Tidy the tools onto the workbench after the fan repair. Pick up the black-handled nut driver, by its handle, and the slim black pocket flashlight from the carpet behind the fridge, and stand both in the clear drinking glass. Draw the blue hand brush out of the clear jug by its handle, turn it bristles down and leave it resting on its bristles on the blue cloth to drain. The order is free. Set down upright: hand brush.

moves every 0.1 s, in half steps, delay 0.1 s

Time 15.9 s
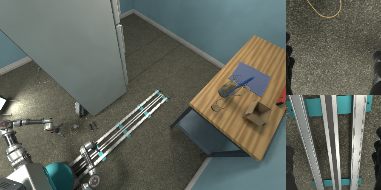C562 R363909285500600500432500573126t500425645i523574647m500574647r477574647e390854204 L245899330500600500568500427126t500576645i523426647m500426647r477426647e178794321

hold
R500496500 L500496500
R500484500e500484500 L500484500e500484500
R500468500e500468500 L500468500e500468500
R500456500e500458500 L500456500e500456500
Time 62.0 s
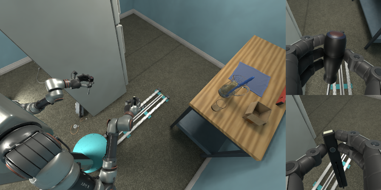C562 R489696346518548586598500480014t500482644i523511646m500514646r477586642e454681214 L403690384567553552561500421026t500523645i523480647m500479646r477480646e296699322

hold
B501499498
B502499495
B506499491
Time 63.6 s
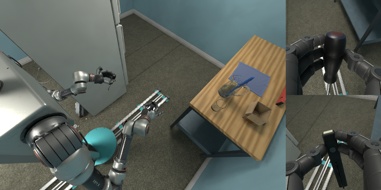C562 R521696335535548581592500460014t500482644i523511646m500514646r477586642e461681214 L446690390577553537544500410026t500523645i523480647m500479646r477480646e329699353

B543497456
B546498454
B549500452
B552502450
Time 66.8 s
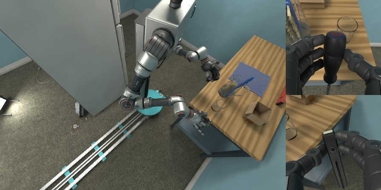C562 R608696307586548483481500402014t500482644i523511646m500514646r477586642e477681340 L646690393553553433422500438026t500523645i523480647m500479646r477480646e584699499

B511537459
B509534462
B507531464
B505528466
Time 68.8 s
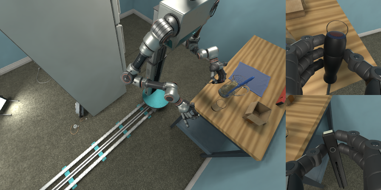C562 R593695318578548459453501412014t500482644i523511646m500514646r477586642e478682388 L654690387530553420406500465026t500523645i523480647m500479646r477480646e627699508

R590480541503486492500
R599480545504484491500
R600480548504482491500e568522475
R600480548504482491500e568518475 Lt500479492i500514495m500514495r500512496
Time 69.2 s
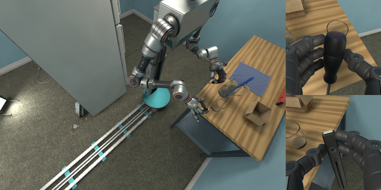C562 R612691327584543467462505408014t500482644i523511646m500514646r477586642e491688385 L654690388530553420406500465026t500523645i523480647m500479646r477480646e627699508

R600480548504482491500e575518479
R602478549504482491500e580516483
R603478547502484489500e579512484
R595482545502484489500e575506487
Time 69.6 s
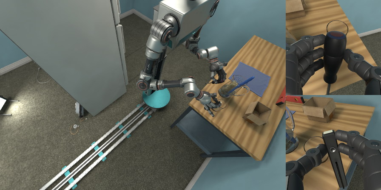C562 R635687338590538480475509404014t500482644i523511646m500514646r477586642e508692381 L654690387530553420406500465026t500523645i523481646m500479646r477480646e627699508

R584484540503486492500e569504490
R564486530503488495500
R544490521502492497500
R521494511500496496500
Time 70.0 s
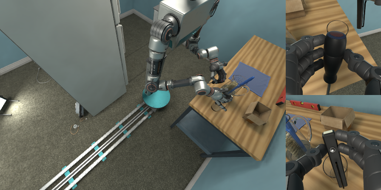C562 R653683347594533490485512402014t500482644i523511646m500514646r477586642e523693378 L654690388530553420406500465026t500523645i523481646m500479646r477480646e627699508

hold
R498500499500500500500
R498500499
hold
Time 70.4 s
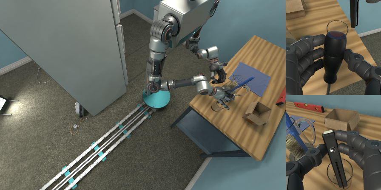C562 R656682348595532492487513402014t500482644i523511646m500514646r477586642e525693378 L654690388530553420406500465026t500523645i523481646m500479646r477480646e627699508

R504502500
R522504502
R541508503
R552512505
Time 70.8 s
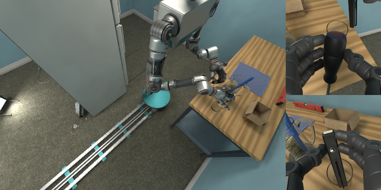C562 R658683349595532492487513402014t500482644i523511646m500514646r477586642e527693379 L654690388530553420406500465026t500523645i523481646m500479646r477480646e627699508

R552516505
R536532504
R518548502
R504556500
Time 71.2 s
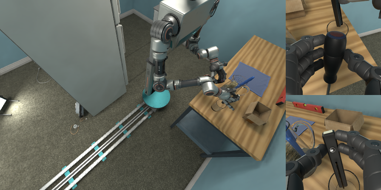C562 R668687349595532492487513402014t500482644i523511646m500514646r477586642e536693381 L654690388530553420406500465026t500523645i523481646m500479646r477480646e627699508

R500558500
R500558500t500519492i500487494m500478489
R500556500
R499544502
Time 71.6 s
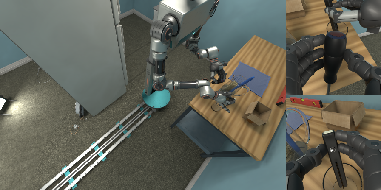C562 R669700349595531492487513402014t500482644i523511646m500514646r477586642e535694383 L654690387530553420406500465026t500523645i523481646m500479646r477480646e627699508

R499532502
R500524500
R500520500
R500510500
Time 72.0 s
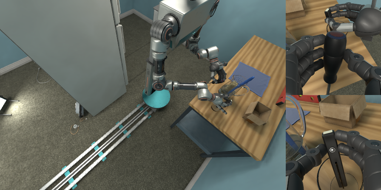C562 R669708349595532492487513402014t500482644i523511646m500514646r477586642e535695384 L654690388530553420406500465026t500523645i523481646m500479646r477480646e627699508

Rt500515494i500491496m500484493
Rt500505498i500497499m500494498
Rt500499500i500501500m500501500
Rt500499500i500501500m500501500
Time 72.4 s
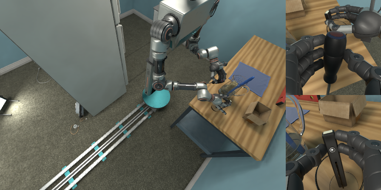C562 R669709349595532492487513402015t500481644i523511646m500514646r477586642e535695385 L654690388530553420406500465026t500523645i523481646m500479646r477480646e627699508

R500500500t500499500i500502500m500502500
Rt500498500i500502500m500502500
Rt500494500i500507500m500507500r500503498
Rt500492500i500511500m500508500r500509494
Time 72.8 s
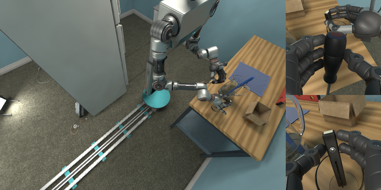C562 R669709349595532492487513402020t500479645i523513646m500517646r477586642e535695385 L654690388530553420406500465026t500523645i523481646m500479646r477480646e627699508

Rt500495500
Rt500498500r500508494
Rm500502500r500505496
Rr500504497
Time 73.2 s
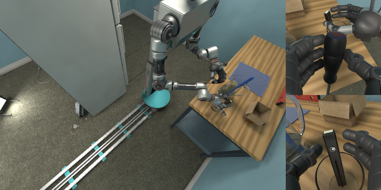C562 R669709349595532492487513402033t500473645i523523646m500524646r477595636e535695385 L654690388530553420406500465026t500523645i523481646m500479646r477480646e627699508

Rr500504497
Rr500504497
Rr500504496
R496498500r500504496
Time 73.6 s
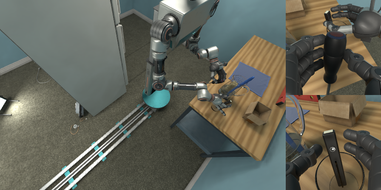C562 R669709349595532492487513402034t500473645i523524646m500525646r477598633e535695385 L654690388530553420406500465026t500523645i523481646m500479646r477480646e627699508

R476492501
R453484506e451500495
R439480506e437500495
R431478503 L498498496
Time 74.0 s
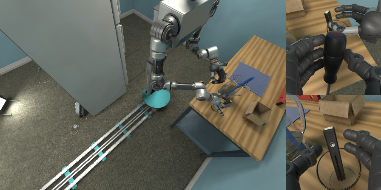C562 R664708350594532492487512402034t500473645i523524646m500525646r477602630e529695384 L654690388530553420406499465026t500523645i523481646m500479646r477480646e627699508

R428476497502502501500 L502488475499500497500
R428478487501506503500 L508478448500498496500
R420480470498510506500 L510470421500498493500
R409480453497514508500 L511462402499498490500e516490391
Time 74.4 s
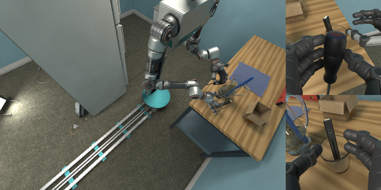C562 R648703349594533490485513402034t500473645i523524646m500525646r477602629e515695385 L654688382531552420407501464026t500523645i523481646m500479646r477480646e627699501

R403478447496516509500 L510456392499498490500e520480384
R403478447496516509500 L511454391499498490500e517474385
R403478447496518509500 L511456398499498490500e513468394
R403478447496518509500 L509460408499498490500e527464410
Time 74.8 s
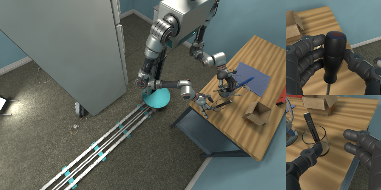C562 R627698338590539478473509404034t500473645i523524646m500525646r477602629e499691386 L657679359536549421407508463026t500523645i523481646m500479646r477480646e630695476

R403478447496518509500 L508470429e542466434
R406478446496518509500 L507480452499500497500e533476457
R413480451496516509500 L504490476499500497500
R420482458497514508500
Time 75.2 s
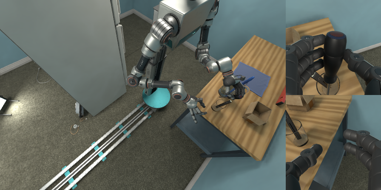C562 R606693326583544466460504409034t500473645i523524646m500525646r477602629e485685386 L659672343539547421408512462026t500523645i523481646m500479646r477480646e637688461

R438486467498512506500
R458490477500508504500e475482498
R480496487e486490496
R494500494499502502500e496498500
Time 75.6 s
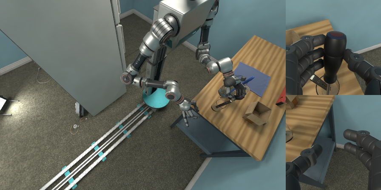C562 R592690319577548459452501412034t500473645i523524646m500525646r477602629e476680386 L659672342539547421408513462026t500523645i523481646m500479646r477480646e637688460

Re502500501
hold
L499500497
L502508478
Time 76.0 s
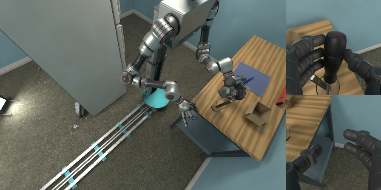C562 R591690318577548458452500412034t500473645i523524646m500525646r477602629e475679386 L659672342539547421408513462026t500523645i523481646m500479646r477480646e637688460

L505518456497500501500
R501500498 L505524444496500502500
L506526447e513482473
L503536469e518492490
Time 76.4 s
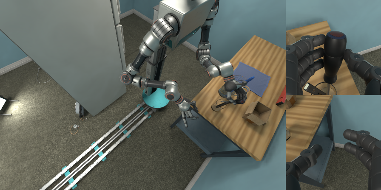C562 R591690318577548458452500413034t500473645i523524646m500525646r477602629e475679386 L660675334539546420408512462026t500523645i523481646m500479646r477480646e636686455

L502548494e507506512
L499552513497500501500e497516527
L498552522e494520534
L499554528e495520537
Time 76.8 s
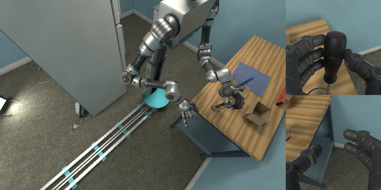C562 R591690318577548458452500412034t500473645i523524646m500525646r477602629e475679386 L661684331539546420408511461026t500523645i523481646m500479646r477480646e638686456

L498552525e494518534
L499544521e494514527
L498536518e496510521
L499526513
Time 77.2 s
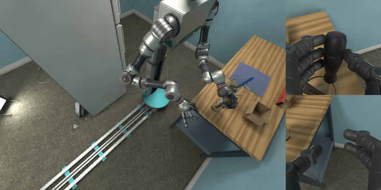C562 R591690318577548458452500412034t500473645i523524646m500525646r477602629e475679386 L660696336539545420408511461026t500523645i523481646m500479646r477480646e637690464

L500520512
L501512506
Lt500483494i500510497m500510497r500509497
L500500500t500494498i500503499m500503499r500503499
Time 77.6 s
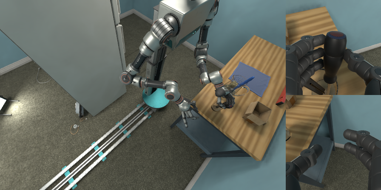C562 R591690318577548458452500412034t500473645i523524646m500525646r477602629e475679386 L660700338539545420408511461026t500523645i523481646m500479646r477480646e636691467

Lt500501500i500499500m500499500r500499500
Lt500501500i500499500m500499500r500499500
Lt500501500i500498500m500498500r500498500
Lt500502500i500498500m500498500r500498500
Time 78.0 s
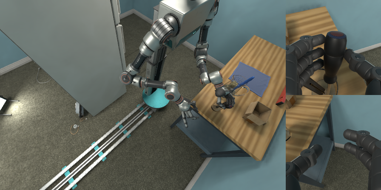C562 R591690318577548458452500412034t500473645i523524646m500525646r477602629e475679386 L660700338539545420408511461030t500525645i523479647m500477646r477478646e636691467

Lt500505500i500493500m500494500r500494500
Lt500511500i500489500m500491500r500490500
Lt500508500
hold
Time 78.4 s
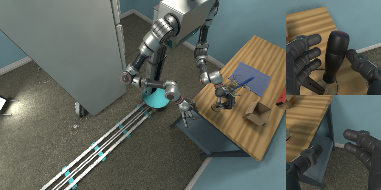C562 R591690318577548458452500412034t500473645i523524646m500525646r477602629e475679386 L660700338539545420408511461043t500532645i523471647m500470646r477471646e636691467

hold
hold
hold
hold
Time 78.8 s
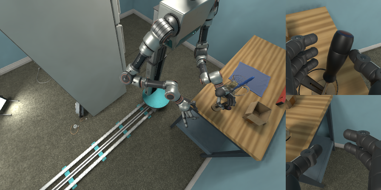C562 R591690318577548458452500412034t500473645i523524646m500525646r477602629e475679386 L660700338539545420408511461049t500535645i523467647m500467646r477467646e636691467

hold
L489488524
L477478547
L473472561e492518545
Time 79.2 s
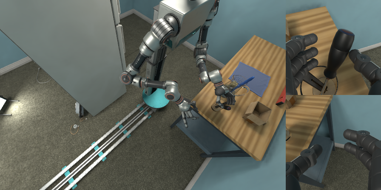C562 R591690318577548458452500412034t500473645i523524646m500525646r477602629e475679386 L659699342539545420408511461049t500535645i523467647m500467646r477467646e636692469

L475466567t500503500i500497500m500497500r500497500e498516551
L490462574494504501500t500505500i500495500m500495500r500495500e507516566
L507460581488506500500m500495500r500495500e521514585
L526456593481510500500e540510604
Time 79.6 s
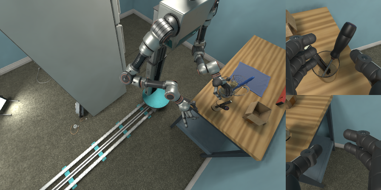C562 R591690318577548458452500412034t500473645i523524646m500525646r477602629e475679386 L655691357537543418408509463055t500537645i523464647m500464646r477464646e635696481

L539450602478514500500e554500623
L546446606477514499500e558488631
L549446605477514499500e558474635
L550450604476516501500e560460639
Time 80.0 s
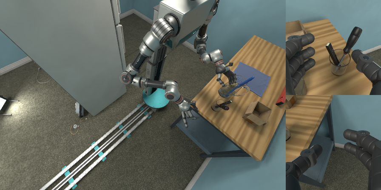C562 R591690318577548458452500412034t500473645i523524646m500525646r477602629e475679386 L663679379529529409404504471059t500539645i523462647m500462646r477462646e646695506

L556452598476520501500e568440642
L571460589478532500500e600404636
L588468578483542501500e629366621
L597482556489550502500
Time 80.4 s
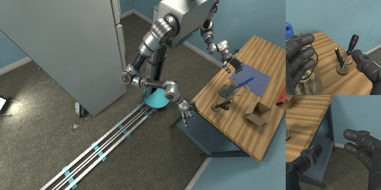C562 R591690318577548458452500412034t500473645i523524646m500525646r477602629e475679386 L676669399509514401400500490059t500539645i523462647m500462646r477462646e663681536

L603490536493552500500
L605494525494550501500e617354488
L600498522497550501500e582406458
L592502512497552501500
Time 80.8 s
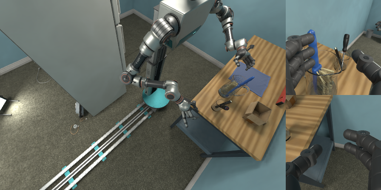C562 R591690318577548458452500413034t500473645i523524646m500525646r477602629e475679386 L698667407472508404404499528059t500539645i523462647m500462646r477462646e692647545

L590504494496556502500
L579506473496556502500
L560508451498550503500e536510326
L543506437497544505500e523500310
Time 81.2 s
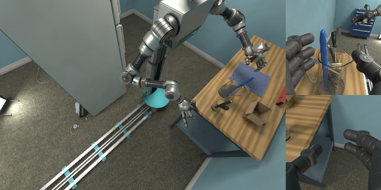C562 R591690318577548457452500413034t500473645i523524646m500525646r477602629e475680386 L716667406437504422422499563059t500539645i523462647m500462646r477462646e704644523

L529500440495536504500
L519498453496528502500
L507498471498516499500
hold
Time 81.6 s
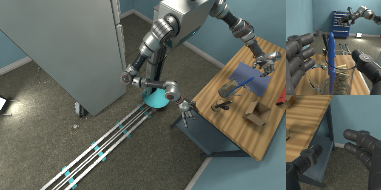C562 R591690318577548458451500413034t500473645i523524646m500525646r477602629e476680386 L722667397421500439439499579059t500539645i523462647m500462646r477462646e704644484

L495502497500502500500
hold
hold
hold
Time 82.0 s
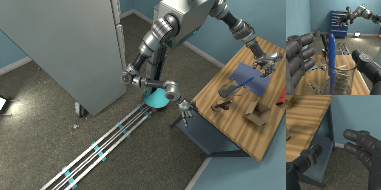C562 R591690318577548458452500412034t500473645i523524646m500525646r477602629e475679386 L722667396420500440440500580059t500539645i523462647m500462646r477462646e703644479

hold
L499502497
L499502497
hold
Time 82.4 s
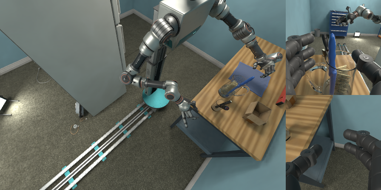C562 R591690318577548458452500412034t500473645i523524646m500525646r477602629e475679386 L722667396420500440440500580059t500539645i523462647m500462646r477462646e703645478

hold
R500500500 L484516485t500498500i500502500m500502500r500502500
L468532472t500495500i500505500m500505500r500505500
L461538468
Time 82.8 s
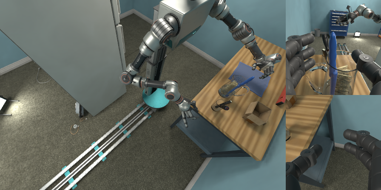C562 R591690318577548458452500412034t500473645i523524646m500525646r477602629e475679386 L719670393420500440440500580058t500539645i523463647m500463646r477463646e702645478

L461534468t500495500i500505500m500505500r500505500
L460526470498502499500t500495500i500505500m500505500r500505500
L465514473t500498500i500502500m500501500r500501500
L469508475t500491498i500505499m500504499r500504499
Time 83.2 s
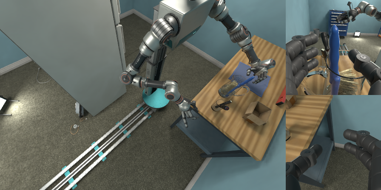C562 R591690318577548458452500412034t500473645i523524646m500525646r477602629e475679386 L711676386419500441441500581047t500533645i523469647m500469646r477469647e700649475

L469506478t500498500i500502500m500501500r500501500
L482504488t500492498i500505499m500504499r500504499
L495500497t500501501i500500501m500501501r500501501
Li500499500
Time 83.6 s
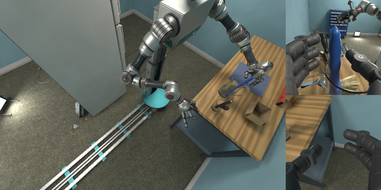C562 R591690318577548458452500412034t500473645i523524646m500525646r477602629e475679386 L706677383419500441441500581039t500528644i523472646m500471646r477471646e699650476

Lt500499501i500502500m500501501r500501501
L500500500t500496500i500506500m500505500r500505500
Lt500495500i500505500r500506500
Lt500495500i500505500m500505500r500506500
Lt500495500i500505500m500505500r500506500
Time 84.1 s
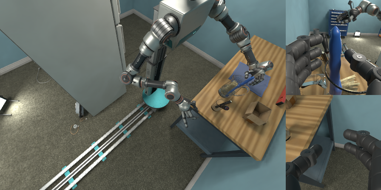C562 R591690318577548458452500412034t500473645i523524646m500525646r477602629e475679386 L706677383419500441441500581034t500526645i523476647m500474647r477475647e699650476

Lt500495500i500505500m500505500r500506500
Lt500495500i500505500m500505500r500506500
Lt500495500i500505500m500505500r500506500
Lt500501500i500501500m500505500r500506500
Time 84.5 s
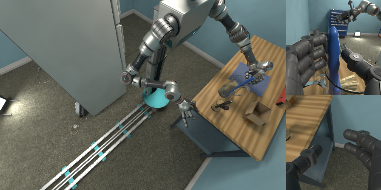C562 R591690318577548458452500412034t500473645i523524646m500525646r477602629e475679386 L706677383419500441441500581024t500521645i523481647m500480647r477481647e699650476

Lt500501500m500505500r500506500
Lm500506500r500506500
Lm500506500r500500499
Lt500493498i500503499m500502499r500503498
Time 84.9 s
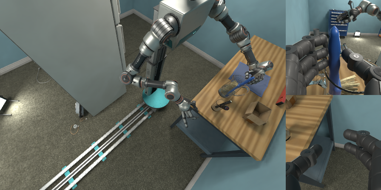C562 R591690318577548458452500412034t500473645i523524646m500525646r477602629e475679386 L706677383419500441441500581020t500523645i523482647m500485647r477487647e699650476

Lt500484494i500508497m500505497r500507497
Lt500476490i500512496m500510495r500511496
Lt500476490i500512496m500512495r500513495
Lt500478490
